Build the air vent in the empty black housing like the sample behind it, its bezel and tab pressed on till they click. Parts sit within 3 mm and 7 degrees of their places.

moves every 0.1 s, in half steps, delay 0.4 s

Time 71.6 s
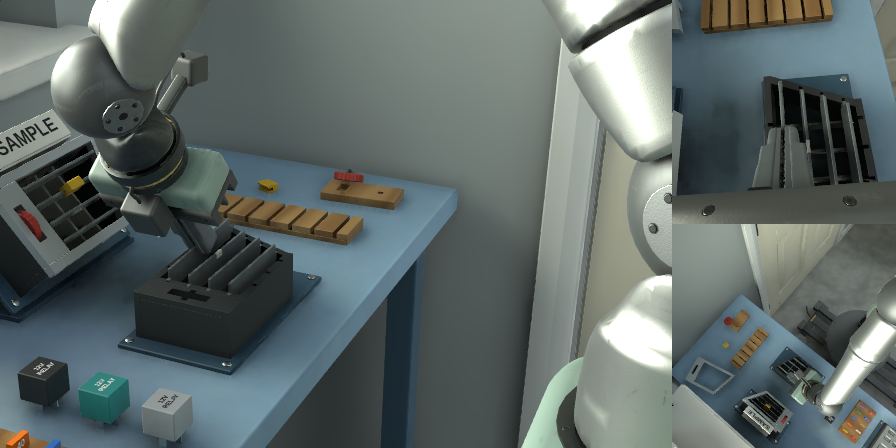C524 R470606477523580555593500462001e511487435

R500500500500500500511
hold
hold
hold
R500494500
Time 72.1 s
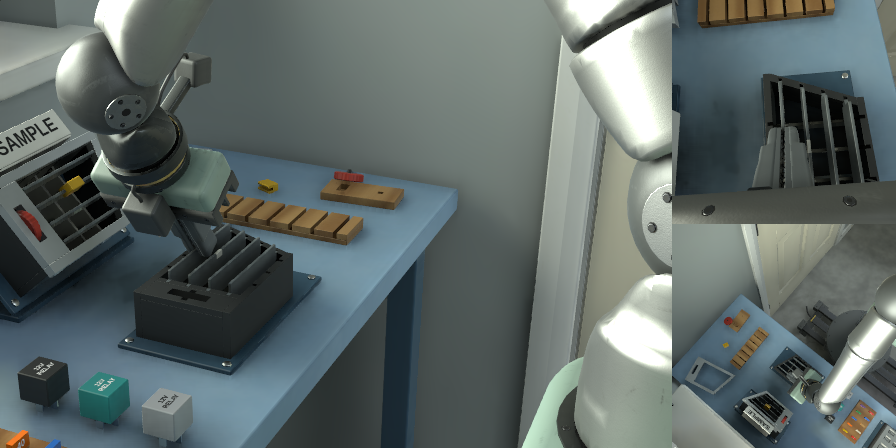C524 R470607477522582552593500462001e512487436

R500476500
R505462512
R518460539
R532470568500498500533
R541490585
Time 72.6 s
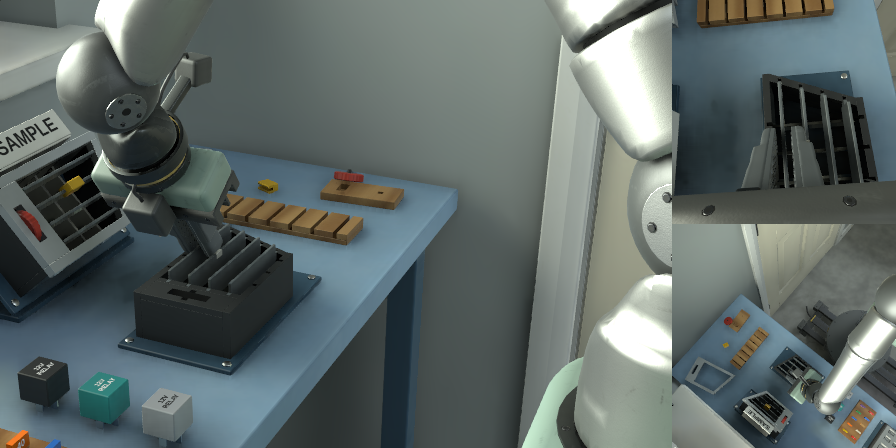C524 R470606477522582552593499462012e513486436

R543508594502498501500e526510537
R544514597
R546514597500498500500
R545512595
R544512597502498501500
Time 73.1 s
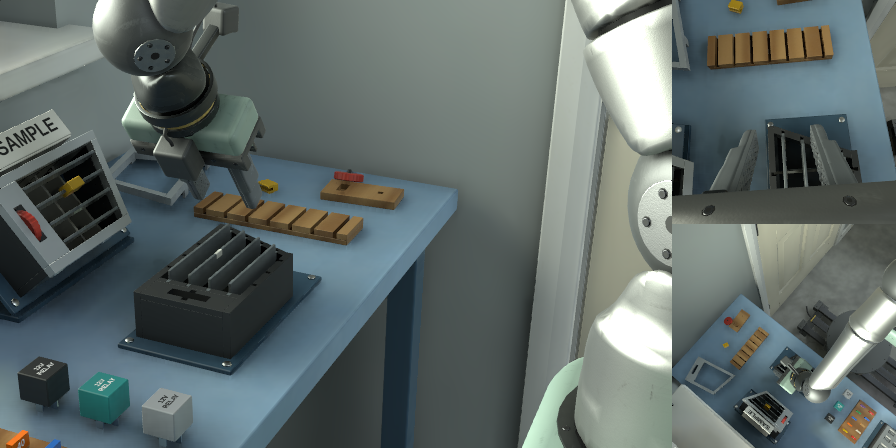C524 R478599493521582553593500463045e521484440

R545512595
R545512595500498500500
R544512597500498500500e528532546
R543512594502498501500e530536547
R541512592502498501500
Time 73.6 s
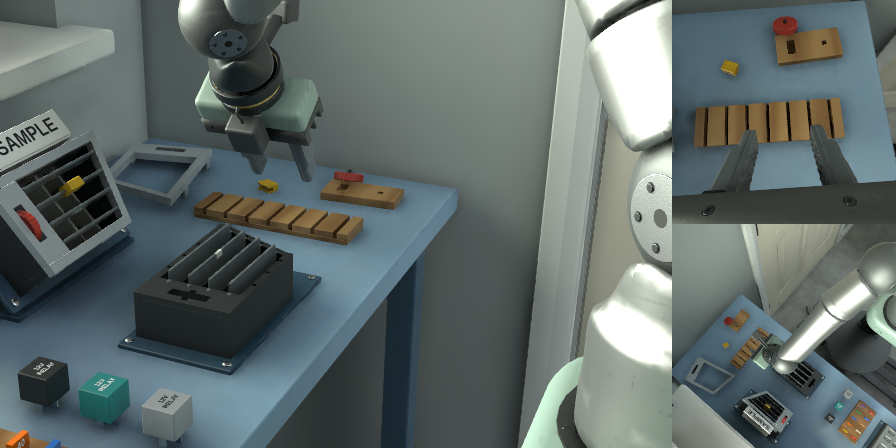C524 R490603520520582554594500465045e527490451

R537510580502498501500
R528508559
R516504536500498500500
R506502516
hold
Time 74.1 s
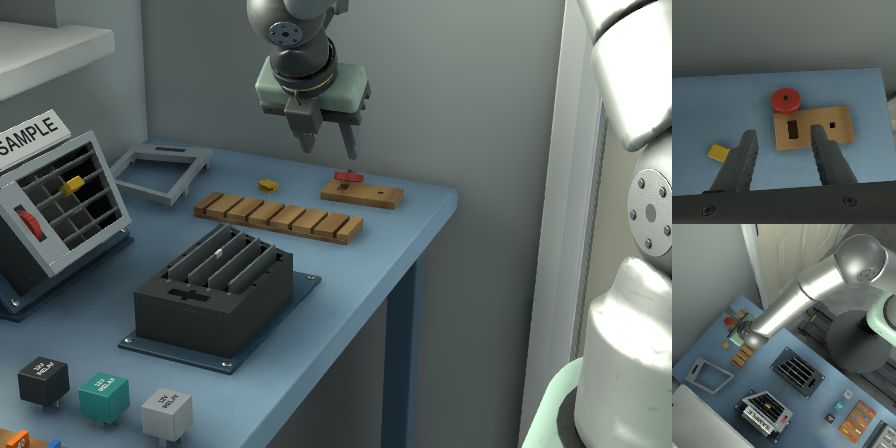C524 R502606547520582554594500466045e535499463

hold
hold
R501510498500498500500
R499524498498494501497
R498538499498494501500
